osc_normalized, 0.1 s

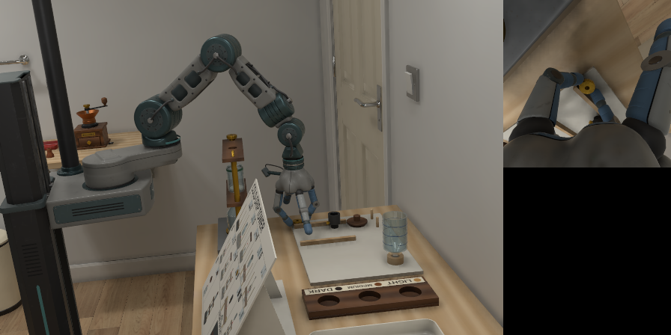R 570 -112 28, 0 0 -100, 100 -1 0, 25, tips 0 -22 158, 124 0 138, 0 23 158, -124 0 138. Base. Camera 177 -1686 692, 16 94 -29, 98 -20 -8

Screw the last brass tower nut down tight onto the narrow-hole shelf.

[0.000, 0.000, 0.000, 0.000, 0.000, 0.000, 0.89, 0.000, 0.012, -0.010, 0.000, 0.000, 0.000, 0.000, -0.010, -0.009, 0.008, 0.000, 0.008, 0.000, 0.000, 0.000]
